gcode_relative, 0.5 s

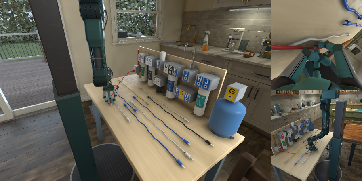R 165 126 9, -17 -64 -75, -19 -72 67, 22, tips 0 29 107, 11 6 150, -13 8 152. Base. Camera -134 -735 579, 47 75 -46, 85 -53 0

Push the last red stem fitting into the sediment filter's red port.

G91 G1 X22.4 Y13.4 Z49.9 A-0.7 B-1.7 C6.6 S18.8
